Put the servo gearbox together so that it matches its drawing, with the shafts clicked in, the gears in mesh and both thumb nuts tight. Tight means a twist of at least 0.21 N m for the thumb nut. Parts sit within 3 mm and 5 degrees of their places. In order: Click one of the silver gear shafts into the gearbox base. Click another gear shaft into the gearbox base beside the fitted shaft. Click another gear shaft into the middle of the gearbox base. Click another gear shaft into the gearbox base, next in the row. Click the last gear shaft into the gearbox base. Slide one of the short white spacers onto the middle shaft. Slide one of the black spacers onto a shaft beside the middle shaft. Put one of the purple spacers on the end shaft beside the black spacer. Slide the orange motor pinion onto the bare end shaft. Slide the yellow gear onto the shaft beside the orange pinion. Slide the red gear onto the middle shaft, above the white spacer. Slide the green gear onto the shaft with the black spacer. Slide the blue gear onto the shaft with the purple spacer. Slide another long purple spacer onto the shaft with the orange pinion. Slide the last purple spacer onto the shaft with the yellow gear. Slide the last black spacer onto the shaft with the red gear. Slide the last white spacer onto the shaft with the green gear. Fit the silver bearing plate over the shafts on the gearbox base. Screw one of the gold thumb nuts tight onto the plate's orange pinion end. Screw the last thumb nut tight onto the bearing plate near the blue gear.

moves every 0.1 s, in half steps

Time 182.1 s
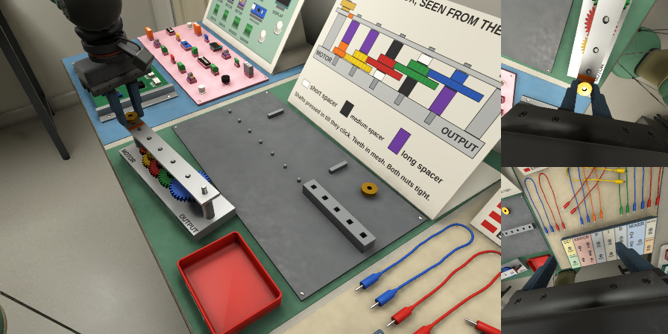C545 R555555271500600500550500413110e498540166 L438602390500600500420500440025e352542483

L497502502500610500500
L497502502500610500500e512526505
L497502502500612500500
L497502502500610500500e512524505
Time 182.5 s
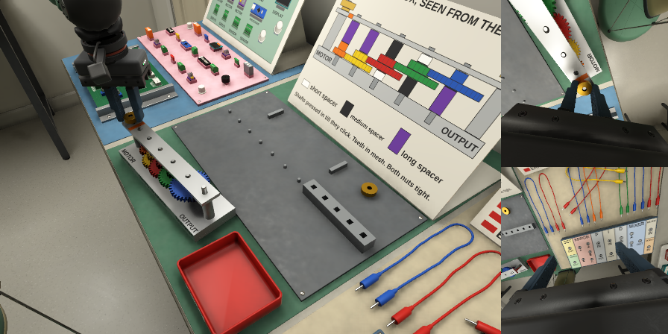C545 R555555271500600500550500413110e498540167 L438602390500600500402500519025e353547484

L497502502500610500500
L497502502500614500500e512526505
L498502501500612500500
L498502501500610500500e510524506
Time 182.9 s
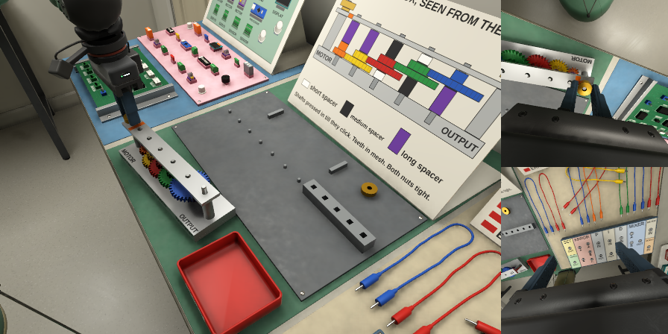C545 R555555271500600500550500413110e498540167 L438602390500600500439500579025e355551485

L498502501500612500500
L498502501500610500500e512526505
L498502501500606500500
L498502501500570500500
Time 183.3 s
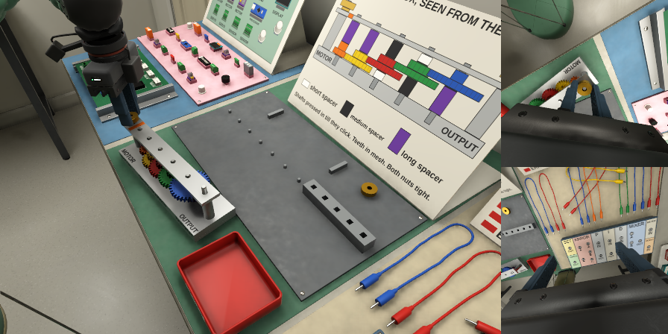C545 R555555271500600500550500414110e498540167 L438602390500600500526500596025e356556486

L498502501500536500512e505508501
L498502501500514500500
hold
hold
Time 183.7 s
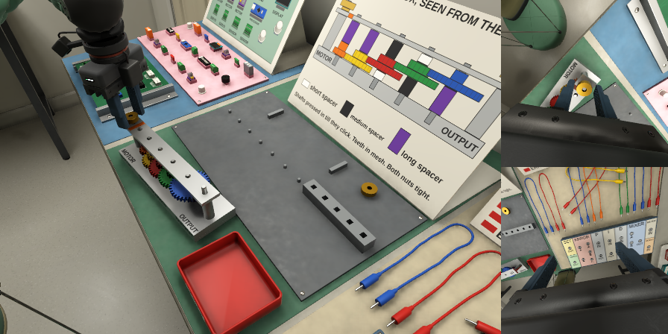C545 R555555271500600500550500413110e498540166 L438602390499600500542500591037e356556486

hold
hold
hold
L497498499499454498500
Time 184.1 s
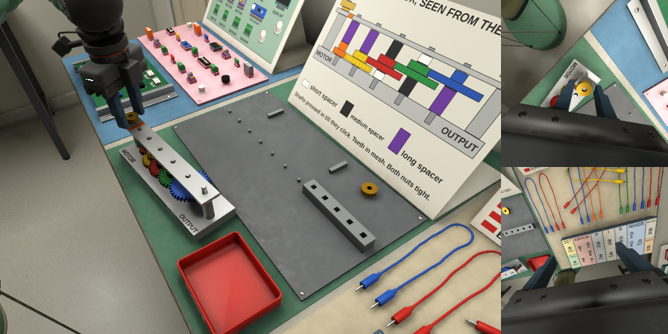C545 R555555271500600500550500413110e498540166 L438602390500600500542500591037e356556486

L498498501499408498500e500488496
L497498502500394500500
L496496500500394500500e500482496
L497498499500392500500
